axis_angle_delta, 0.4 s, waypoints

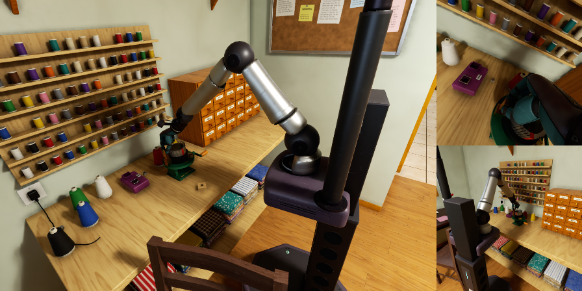R 674 45 175, 8 24 -97, 96 -28 1, 2, tips 16 35 124, 16 59 125, 7 45 62, -10 43 56, -22 42 51. Base. Camera -27 720 708, 44 -75 -49, -88 -48 -7

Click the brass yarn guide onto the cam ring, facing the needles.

position: -0.2 0.0 -1.6; rotation: 0.01 1.00 0.05 0.3; gripper: 0.0; thumb: 0.5 3.6 -1.8; index: 0.7 -3.5 -2.0; middle: 0.0 0.0 0.0; ring: 0.1 -0.1 0.0; little: 0.0 0.0 0.0
base: 0.0 0.0 0.1
